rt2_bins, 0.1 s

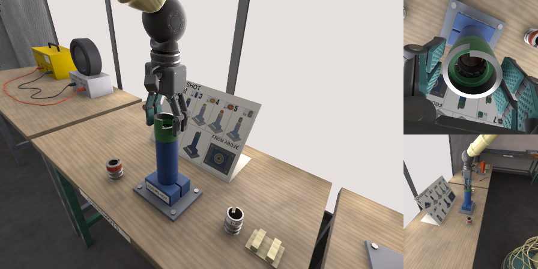R 641 -535 260, 0 0 -100, 31 95 0, 72. Camera 209 -712 520, 83 16 -53, 23 -97 7

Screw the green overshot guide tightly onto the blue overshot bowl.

0 128 128 128 128 128 169 91
